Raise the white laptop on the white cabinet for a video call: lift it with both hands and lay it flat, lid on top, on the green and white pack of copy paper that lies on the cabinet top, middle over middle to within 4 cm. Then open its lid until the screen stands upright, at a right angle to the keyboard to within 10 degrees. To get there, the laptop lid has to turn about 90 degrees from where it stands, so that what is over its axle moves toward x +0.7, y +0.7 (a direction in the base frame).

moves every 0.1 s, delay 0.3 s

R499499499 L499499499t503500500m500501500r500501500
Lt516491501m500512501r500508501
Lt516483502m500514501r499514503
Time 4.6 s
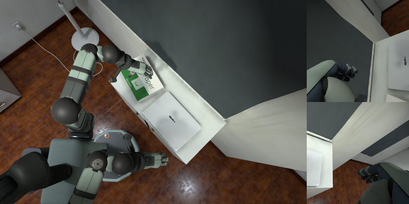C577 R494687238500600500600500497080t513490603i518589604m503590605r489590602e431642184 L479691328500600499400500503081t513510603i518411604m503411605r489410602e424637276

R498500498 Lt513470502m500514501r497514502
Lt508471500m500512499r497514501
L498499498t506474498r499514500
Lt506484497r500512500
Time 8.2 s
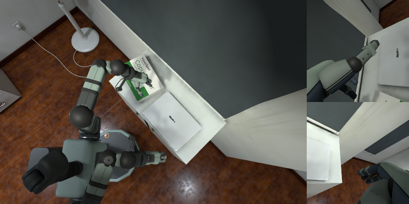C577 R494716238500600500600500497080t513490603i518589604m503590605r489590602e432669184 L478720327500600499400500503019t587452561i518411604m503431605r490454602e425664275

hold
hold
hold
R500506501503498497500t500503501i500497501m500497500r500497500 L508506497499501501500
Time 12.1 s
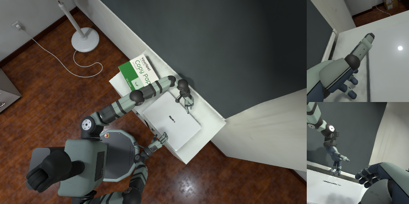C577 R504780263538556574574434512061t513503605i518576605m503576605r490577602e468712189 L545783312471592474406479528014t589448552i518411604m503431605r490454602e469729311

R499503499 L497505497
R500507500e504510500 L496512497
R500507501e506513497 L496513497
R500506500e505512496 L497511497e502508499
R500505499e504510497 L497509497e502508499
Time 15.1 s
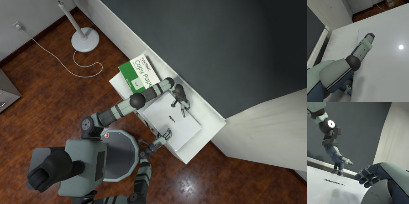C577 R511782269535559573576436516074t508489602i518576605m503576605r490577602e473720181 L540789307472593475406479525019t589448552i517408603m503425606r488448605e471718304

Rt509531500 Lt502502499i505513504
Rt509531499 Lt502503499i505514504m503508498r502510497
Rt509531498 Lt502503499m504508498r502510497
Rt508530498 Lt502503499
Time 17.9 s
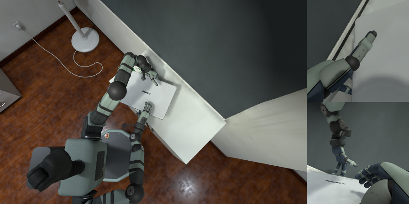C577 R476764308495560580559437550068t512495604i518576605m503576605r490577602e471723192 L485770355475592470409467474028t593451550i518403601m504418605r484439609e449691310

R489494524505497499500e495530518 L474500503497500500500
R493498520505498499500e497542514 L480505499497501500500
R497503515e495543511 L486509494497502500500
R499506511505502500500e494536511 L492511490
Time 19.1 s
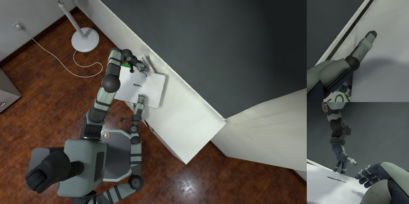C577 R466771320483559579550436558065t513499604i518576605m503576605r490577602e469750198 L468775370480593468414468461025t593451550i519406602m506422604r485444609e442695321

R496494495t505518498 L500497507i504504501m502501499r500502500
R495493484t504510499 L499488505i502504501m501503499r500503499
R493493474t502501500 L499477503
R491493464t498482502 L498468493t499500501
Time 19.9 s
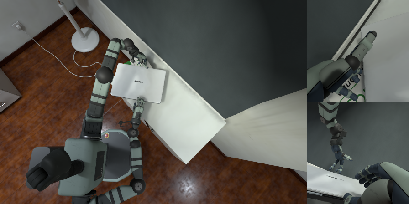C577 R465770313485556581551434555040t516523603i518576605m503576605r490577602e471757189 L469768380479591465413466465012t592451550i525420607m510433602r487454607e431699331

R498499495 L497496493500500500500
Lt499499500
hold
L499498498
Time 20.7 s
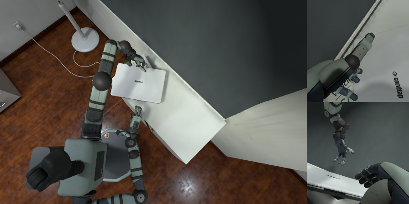C577 R462768300485556581551434555061t513503605i518576605m503576605r490577602e474756178 L467757369479591465413466465008t589447552i525420607m510434602r487454607e433688319

hold
hold
R499497499e499499501 L499496499e502500502
R499491499e499493501 L499490499e502494502
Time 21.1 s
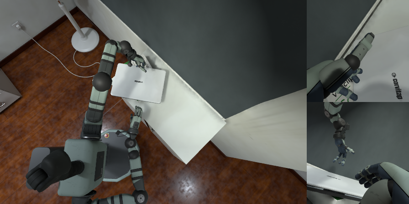C577 R462767300485556581551434555061t513503605i518576605m503576605r490577602e474756178 L468756368479591465413466465008t589447551i525420607m510434602r487454607e434688319

R499483499e500485501 L499483499e501486502
R499477499e500479501 L498477499e499481502
R498473499e501475501 L498472498e497479502
R498476499e501477501 L499475498e498481502
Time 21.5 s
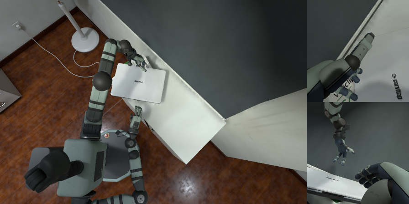C577 R462765300485556581551434555061t513503605i518576605m503576605r490577602e474754178 L468754368479591465413466465008t589447551i525419607m510434602r487454607e434686319

R499479499e500480501 L499479499e500482502
R500480499e500480501 L499480499e500482502
R499480499e500481501 L499480499e500482502
R499480499e500481501 L499480499e501482502
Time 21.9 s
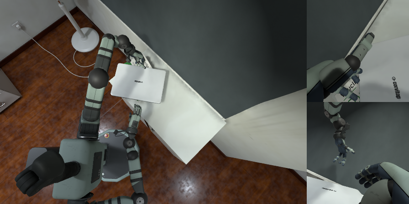C577 R462754300485556582551434555061t513503605i518576605m503576605r490577602e474744178 L468743368479591465413466465009t589447551i525419607m510434602r487454607e433677319

R499479499e500480501 L498479499e501481502
R499480499e500480501 L498479498e501481502
R498484498e499483501 L499483498e502482502
R498490498e499489501 L499490499e503488502
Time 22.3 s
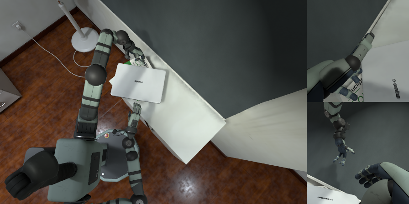C577 R462745300485556582551434555061t513503605i518576605m503576605r490577602e474736178 L468734368479591465413466465009t589447551i526419607m510434602r487454607e433668319

R499496499 L499497499
hold
hold
hold
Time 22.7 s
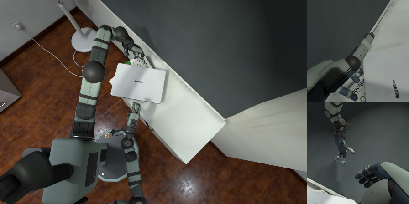C577 R462740300485556581551434555061t513503605i518576605m503576605r490577602e474728177 L468728368479591465413466465009t589447551i526419607m510434602r487454607e434660319

hold
Li500496499
Lt495492503i500486495m500492502r499494502
Lt481479508i499473487m500472503r497474502
Lt466469509i498469480m498451493r496447492
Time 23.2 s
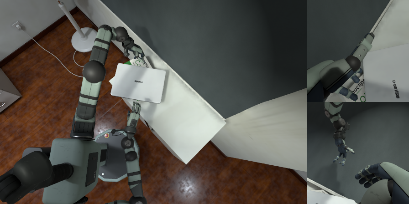C577 R462740300485556581551434555061t513503605i518576605m503576605r490577602e474728178 L468728368479591465413466465009t589447551i526418607m510434602r487454607e434660319

Lt464472507i497474480m495453486r495437477
Lt473483504i498486488m495466482r499450474
Lt486494503m495484488r503473480
Lt493498502i499497497m497492493
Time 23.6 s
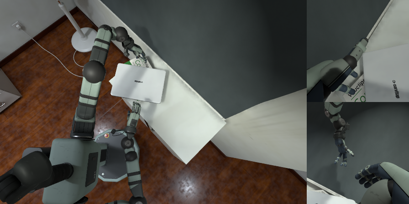C577 R462740300485556581551434555061t513503605i518576605m503576605r490577602e474728178 L468728368479591465413466465016t575429558i525395596m510407606r484429609e434660319

Li500498497r502496496
Li500498497e496500501
L499498499m500499498e490496501
Lr500499499e486493501
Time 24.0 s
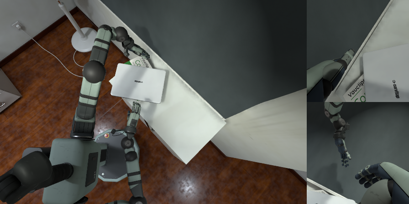C577 R462740300485556581551434555061t513503605i518576605m503576605r490577602e474728178 L468728368479591465413466465024t549413562i523381584m504373588r485380584e434660319

Lr500499498e485493500
Lm500499498e485495501
Le486496501
R500499498 L500499498501499499500r500499499e488496501
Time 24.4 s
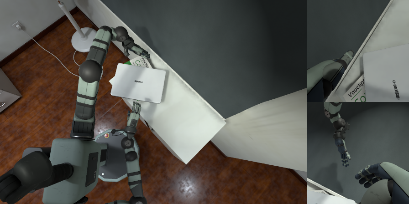C577 R462739300485556581551434555061t513503605i518576605m503576605r490577602e474728178 L468728368478591465413466465024t547413563i522381584m504372587r485378582e430658319

R501499488 L506500492502497499500r500499499e501494492
R503499475 L513502485504494499500e517492481
R506499464 L520504478507491499500r500498498e527491471
R507500457 L525506473508489498500e528491465
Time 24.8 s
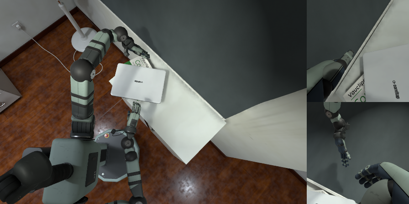C577 R462740300485556581551434555061t513503605i518576605m503576605r490577602e474728177 L468729368479591465413466464023t547413563i522381584m504373588r485379583e424655319

R508500453 L526508470509488497500
R508499451 L526510470509487497500
R507499449 L527511470509486498500
R508499449e484495448 L527512471510485498500
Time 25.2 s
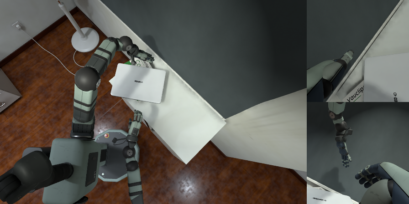C577 R465740286485556582552434554061t513503604i518576605m503576605r490577602e475728163 L477731360484595471418471451023t547413563i522381584m504373588r485378581e433650306

R509499448 L525513471510485497500
R509500447 L523514471510486497500
R508500448 L521515472510486498500
R508499449 L519515473509486498500
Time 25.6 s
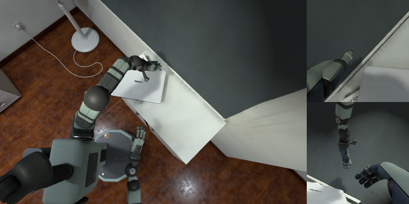C577 R470739263486556582551434555061t513503604i518576605m503576605r490577602e470725140 L489736348492598483430483431023t547413563i522381584m504373588r485378581e445649287

R509499449 L517516473509486497500e515518462
R509500449 L515517475510486497500e511516469
R508500449 L512518476510486497500e510516476
R508499449 L509520477509486498500e510517480
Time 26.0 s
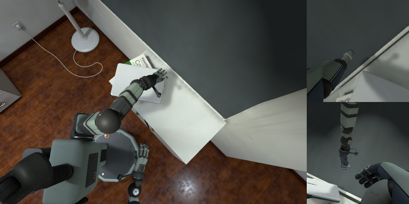C577 R474739240486556582551434554061t513503604i518576605m503576605r490577602e458720119 L499743336497600497447496415023t547413563i522381584m504373588r485378581e454655267

R509500451 L505521478510485498500e511518484
R509500453 L501522479510485498500e512519487
R508499457500500501500 L496523481509486497500e513521490
R507499461 L491525482509485497500e514522492
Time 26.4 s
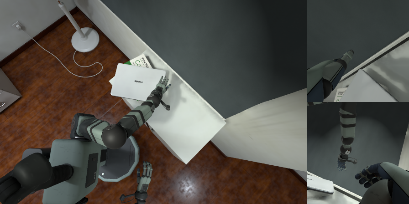C577 R479739217486556582551434554061t513503604i518576605m503576605r490577602e441716104 L505751326500599512466512407023t547413563i522381584m504373588r485378581e458662256

R506499467 L484526482510485498500e516524496
R505500471 L476529483510486498500e516524500
R504500475 L468529485509487498500e517524507
R503499480 L462528487507488499500e516523511
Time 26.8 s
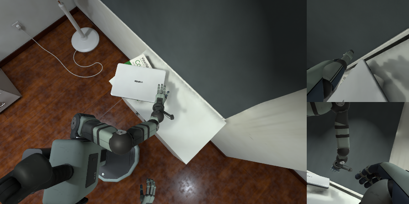C577 R483739197485556582552434554061t513503604i518576605m503576605r490577602e427714097 L504761318499596527488527404023t547413563i522381584m504373588r485378581e464670251

R502499489 L461525489506490499500e515522514
L462522491505493499500e513522513
R499499501 L465518493503495499500e509519505
L468515495502496500500
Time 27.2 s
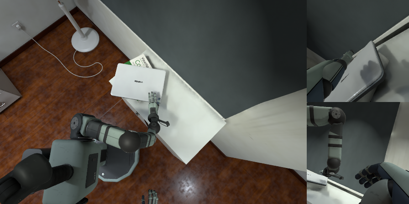C577 R485739185485556582552434554061t513503604i518576605m503576605r490577602e422714096 L491773310495592540507540409023t547413563i522381584m504373588r485378581e470680253

L471513495
L476511496501499500500
L485511498
L494512500
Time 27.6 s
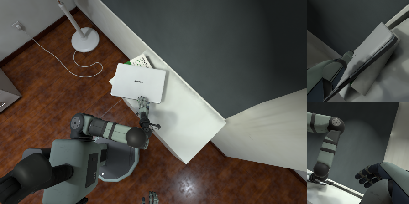C577 R486739184485556582552434555061t513503604i518576605m503576605r490577602e421714096 L476782306492589544515545412023t547413563i522381584m504373588r485378581e475688256

L499511501
L500509502m500498497
L499506501i500499498
hold
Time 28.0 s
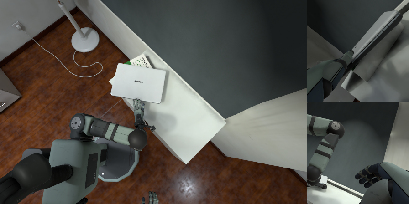C577 R486739184485556582552434555061t513503604i518576605m503576605r490577602e421714096 L469787305492589545516546413023t547413563i522381584m504373588r485378581e476693255

L500503502i500500499m500500499
L500503502i500500498
hold
Li501500498m501501500
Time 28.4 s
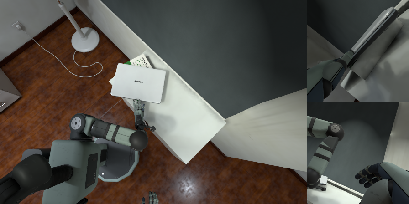C577 R486739184485556582552434554061t513503604i518576605m503576605r490577602e422714096 L469789305492588547516547413025t547413563i522380582m504370585r485378581e476696254

Li501500498m501501499
R499500504 Li501500498m501501500
R499500506 Li501500498m501501499
Li501500497m501501500
Lm501500498
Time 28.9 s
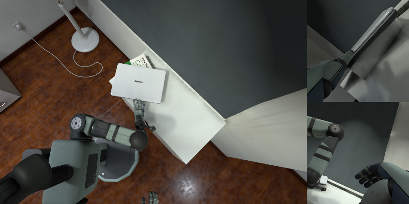C577 R486739184485556582552434555061t513503604i518576605m503576605r490577602e422714096 L469789305492588547516548413026t547413563i522379582m503370584r485378581e476696254

Li501501498m501500498
Li501501498m501500498
L499499501i500500501m501500497
L497491497i500500503m501499496
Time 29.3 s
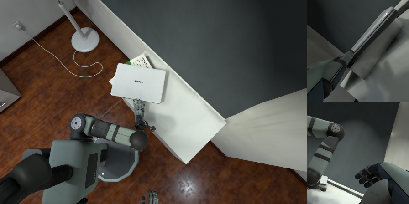C577 R486740185485556582552434555061t513503604i518576605m503576605r490577602e422714096 L469789305492588547516547413026t547413563i522379580m504369584r485378581e476697254

L495486491i499500502m500498495
L491492482499499500500i499502503m500501502
L489502479i500500501m499502504e500505496
L493515491e506519505
